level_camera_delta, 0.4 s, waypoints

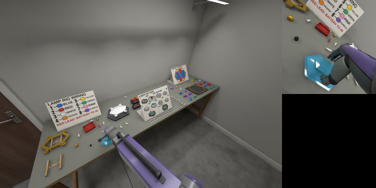R -291 795 477, 0 100 0, -59 0 80, 60, tips 15 10 122, 21 85 123, 4 85 123, -12 85 120, -28 86 105. Base. Camera 1703, 0 57 82, 100 0 0

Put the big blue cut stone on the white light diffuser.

R500511500500500500501t500500500i499500500m500500500r500500500 B499500501
